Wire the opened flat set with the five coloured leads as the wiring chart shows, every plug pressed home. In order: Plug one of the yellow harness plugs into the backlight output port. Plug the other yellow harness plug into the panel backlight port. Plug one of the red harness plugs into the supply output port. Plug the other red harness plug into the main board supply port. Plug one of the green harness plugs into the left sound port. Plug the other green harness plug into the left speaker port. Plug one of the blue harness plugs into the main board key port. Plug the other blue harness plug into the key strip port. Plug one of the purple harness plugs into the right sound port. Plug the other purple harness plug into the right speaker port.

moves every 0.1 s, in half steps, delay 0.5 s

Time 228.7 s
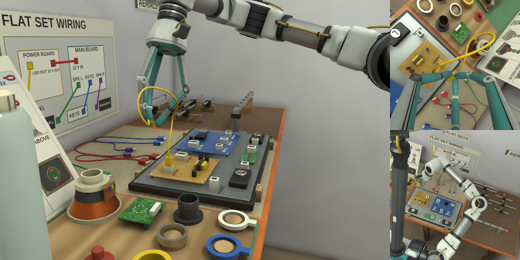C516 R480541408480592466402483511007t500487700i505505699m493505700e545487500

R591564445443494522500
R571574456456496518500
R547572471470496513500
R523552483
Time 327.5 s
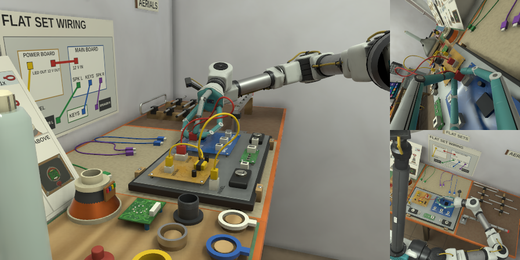C516 R501559443473539412506592539013t500492700i521509701m492502700e605525537

R504506501
R503510503t500500499i496495499m504499498
R505512503500500498500t500499499i494492498m507499497
R503514503i491491497m509499496
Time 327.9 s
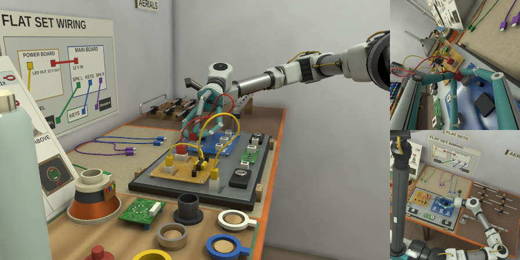C516 R501559443473539412506592539013t500492699i520511699m492502700e605526537

R503512503t500505498i487495496m512503496
Rt500510497i484499496m514505496
Rt500515496i481503495m517508496
hold
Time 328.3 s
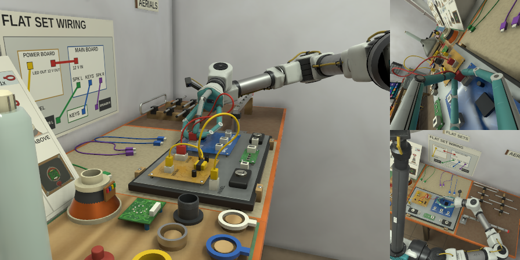C516 R501559443473539412506592539013t500493700i520512700m492503700e605526537

Rt500504500i495504500m503501500
Rt500505500i493504499m505500499
Rt500507499i489505498m508500498
Rt500511497i486505497m511502497
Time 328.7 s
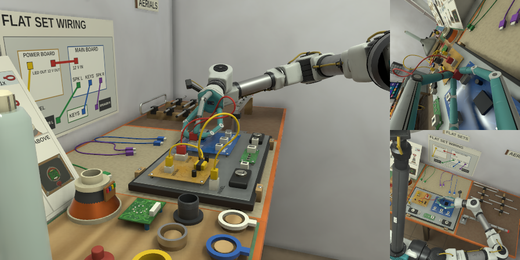C516 R501560444473538412506592538014t500489700i521506700m492501699e605526537

Rt500515494i483505496m514503496
Rt500516493i480504495m516503495
hold
R500510500
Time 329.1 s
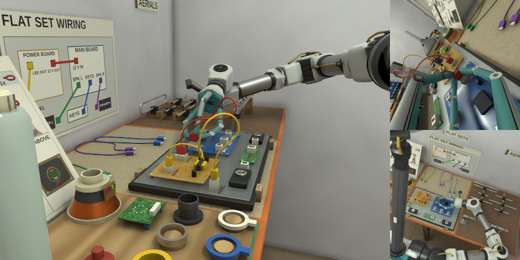C516 R501560444473538412506592538015t500490701i521509700m491502700e605526537

R500512500
R500514500
R500516500
Rt500499501i497494499m504497499
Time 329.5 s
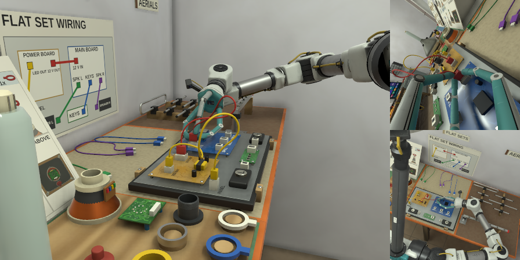C516 R501560444473538412506592538014t500494699i520514700m492505700e605526537

Ri495491498m506495498
Rt500502501i492490497m510496497
R501508496t500508499i489493497m513499496
Rt500513497i487495496m517502495
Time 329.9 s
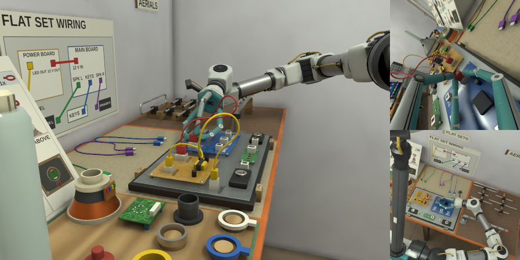C516 R501560444473538412506592538014t500494699i519514700m492505700e605526537

Rt500518494i484498495m520504493
R501506496
R501504496
R500500498t500506497i495502499m505502499
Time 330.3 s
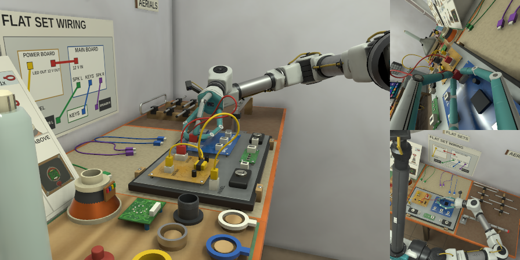C516 R501561444473538412506592538016t500488701i520508700m491501700e605527537

R500496498t500508496i493503499m507501498
R500492498t500510495i489502498m510501497
Rt500512495i486501497m513501496
Rt500512496i484498496m516499495
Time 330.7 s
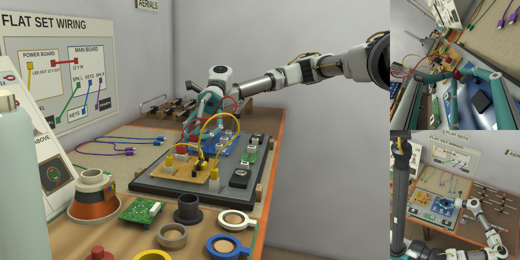C516 R501561444473538412506592538014t500490701i520509700m492502700e605527537

Rt500510498i482494495m518496494
R502498500
hold
hold
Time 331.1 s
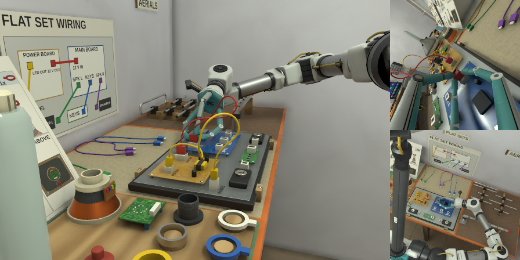C516 R501561444473539412506592538014t500493699i520512700m491505700e605526537

R502496500
hold
R500494498
hold
hold
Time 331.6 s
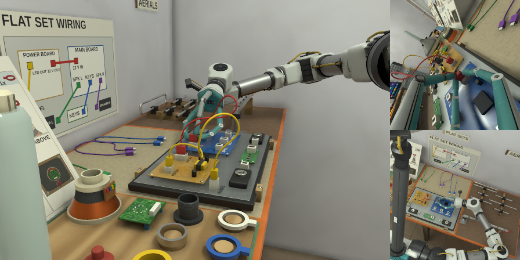C516 R501560444473539412506592539013t500496699i520514700m492507701e605526537

hold
Rt500494500i507504500m500499500
Rt500490500i513507500
Rt500489500i513507500
Rt500497500i506503500m502500499
Rt500501501i497498500m504500499
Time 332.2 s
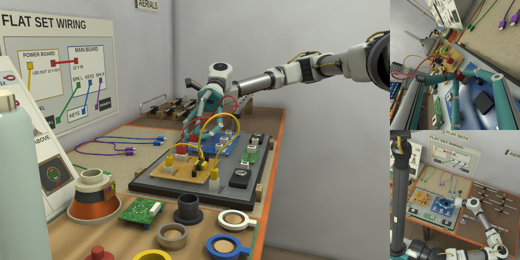C516 R501560444473539412507592539013t500497699i520515701m492508701e605526537

Rt500503501i494497500m505500498
Ri495497500m506500498
Rm507499498
Rm507498498
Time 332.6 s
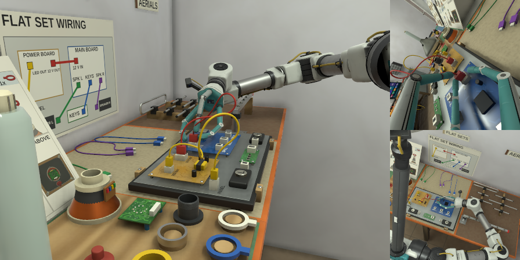C516 R501560444473539412507592539028t500489698i532522701m490507701e605526538

Ri499500500m508497498
Rm508496498
hold
hold
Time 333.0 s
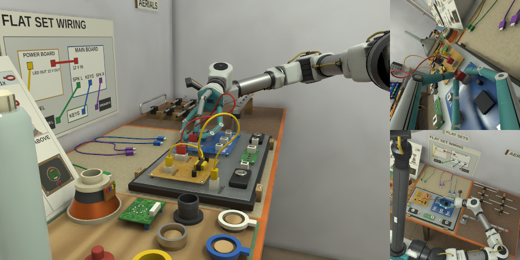C516 R501559444473539412507592539023t500492699i527519701m491508701e605526538

R500498500m507496497
R500494508
R502484523m507497496
R489474536502504492500
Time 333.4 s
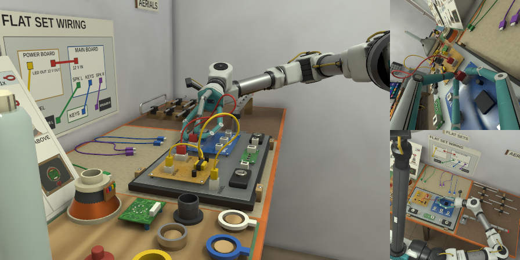C516 R501559444473539412507592539021t500492699i526519701m492507701e605526538

R461466548508510477500m506500497
R433468543514514460500t500499500i501499500m498502501e430456493
R414470532519520447500t500498500i502499499m493502502
R405476515523526442500i502499499m492501501
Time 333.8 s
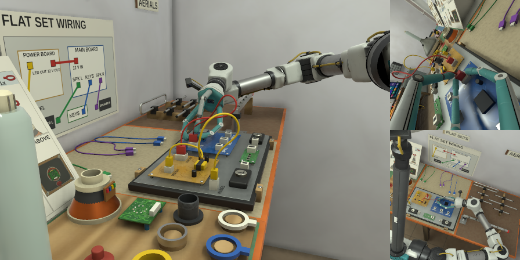C516 R501559444473539412507592539020t500492699i526519701m492506701e605526538

R405480499526530438500i502499499
R412486482526534438500t500499501
R420490465527538441500
R430492451529540443500
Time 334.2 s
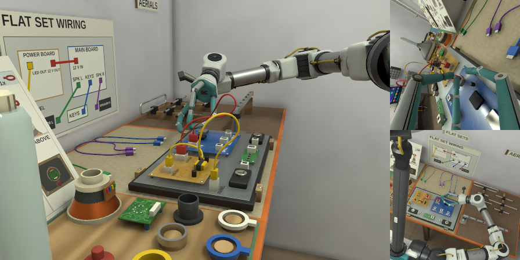C516 R495555452475546415520589541019t500491699i526518701m496506699e602522537

R439494439530542446500e391416432
R447496431532546448500e395414424
R453500426531548450500e400414415
R457500425533550452500
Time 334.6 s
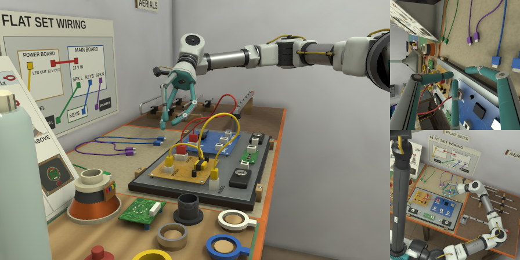C516 R481554452481563425554571546025t500489700i529517699m489507699e583512533

R457502423534550455500
R460500420535552459500
R459502417536554462500
R457506417535556466500
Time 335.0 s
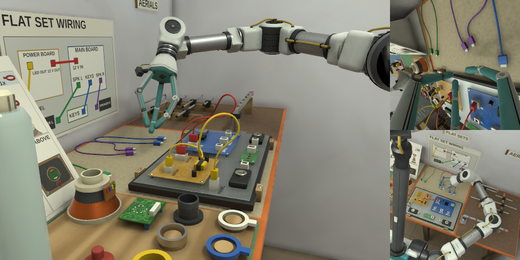C516 R471555444487579440581543539025t500489700i529517699m489507699e566499523

R455508417537556468500
R449514415538556470500
R443522414540558473500
R438532416538554479500
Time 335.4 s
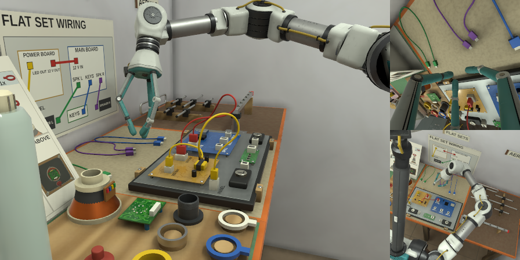C516 R465556434494590457597516520025t500489700i529517699m489507699e551486507

R434540426535546484500
R444538443525534490500
R466524463516520496500
R486510482
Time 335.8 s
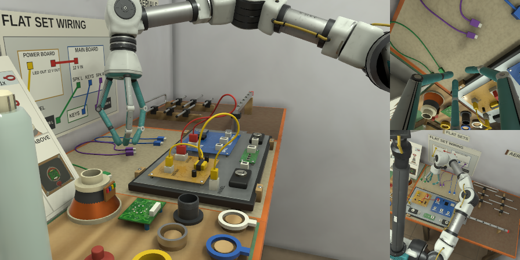C516 R458559422502597477600496491025t500489700i529517699m489507699e538480485

hold
hold
hold
hold
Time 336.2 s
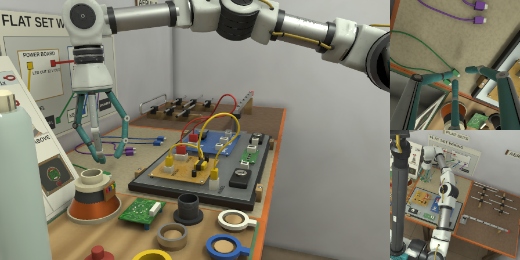C516 R448565413508599493594490466025t500489700i529517699m489507699e526487456

hold
hold
R504496499
hold
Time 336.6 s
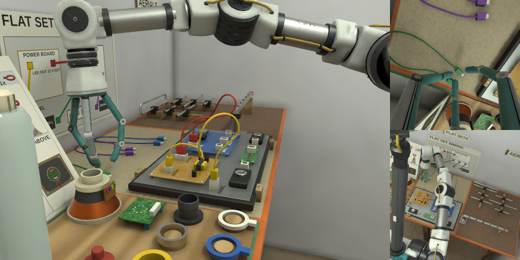C516 R447566412508600495593491464025t500489700i529517699m489507699e525489450

hold
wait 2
Rt500504499i494497500m505497500
hold
Rt500503500
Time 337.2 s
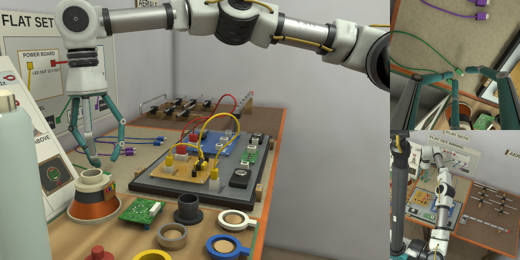C516 R447566412508600495593491464025t500489700i529517699m489507699e525489451

Ri499499500
hold
hold
hold
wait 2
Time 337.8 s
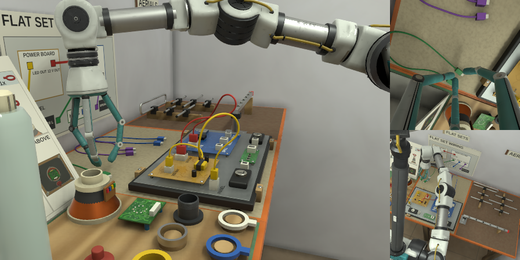C516 R447566412508600495593491464014t500493700i523514699m494504699e525489451

R505514497503500505500e496518507
R505526497504498507500e498520516
R505536497504498507500e496524516
R504534499
R502526499
R503516497
R503508497
hold
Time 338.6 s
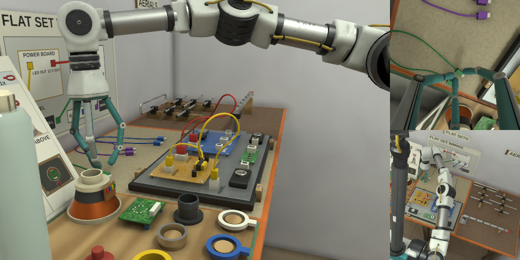C516 R447568412506600496593493464014t500493700i523513699m494504699e525490452

R502502499
hold
hold
Rt500501499
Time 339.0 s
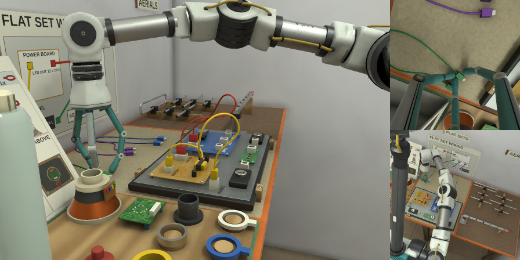C516 R447572412504600497593495464014t500493700i523513699m494504699e525491454

Ri489493500
Ri489494501
Rt500500501i489494500
Ri488493500
Ri487492498m501499501
Rt500501500i485491497m503499501
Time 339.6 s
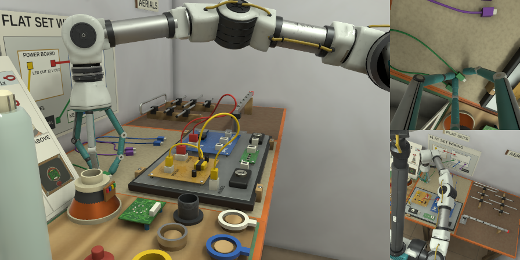C516 R447573412504600497593495464013t500494699i523513699m494504699e525492454

Rt500502499m505499500
Rt500503498m508499498
Rt500505497m509500496
Rm511501495
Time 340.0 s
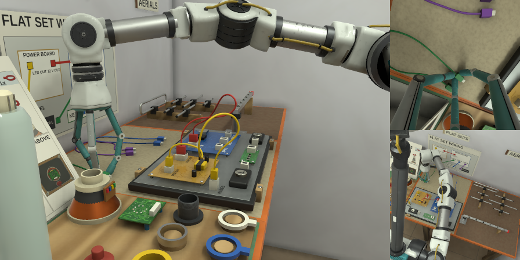C516 R447573412504600497593495464009t500493700i515509702m493504700e525492454

hold
hold
hold
R503482497
